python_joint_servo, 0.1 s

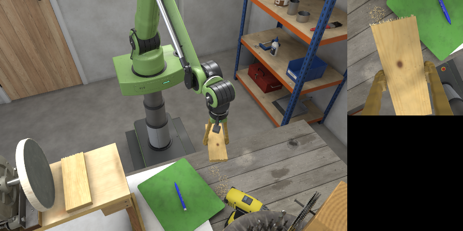R joints -10 27 133 0 90 28, 702 117 226, -1 1 -100, -30 -95 0, 68. Torso joints 336. Camera 1279 -195 1061, -67 17 -72, 31 95 -6
arm.servo_j([-0.176, 0.474, 2.326, 0.004, 1.562, 0.481])
arm.gripper.move(0.068)
torso.move(0.336)

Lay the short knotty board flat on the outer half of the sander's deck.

arm.servo_j([-0.113, 0.435, 2.243, -0.003, 1.559, 0.368])
arm.gripper.move(0.059)
